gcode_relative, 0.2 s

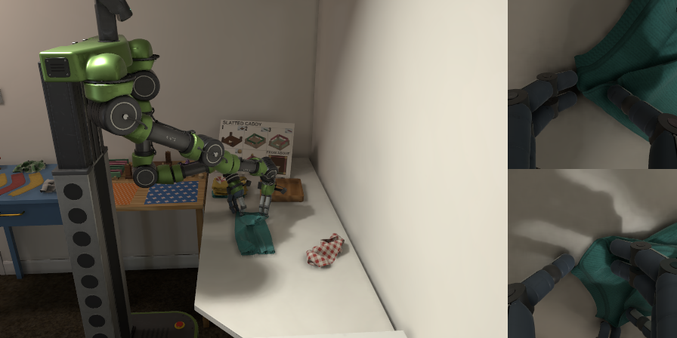R 563 233 20, -10 -8 -99, -31 -95 11, 35, tips 0 -27 146, 12 26 147, -12 26 147. L 441 238 21, 9 0 -100, 52 -85 4, 30, tips 0 24 145, 12 -23 147, -12 -23 146. Base. Camera 427 -1431 914, 5 92 -38, 100 -5 0

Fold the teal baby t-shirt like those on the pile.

T1 G91 G1 X-0.8 Y0.2 Z-1.4 A0.0 B0.0 C0.0 S35.8
T2 G91 G1 X0.2 Y0.1 Z-2.5 A0.0 B0.0 C0.0 S29.3
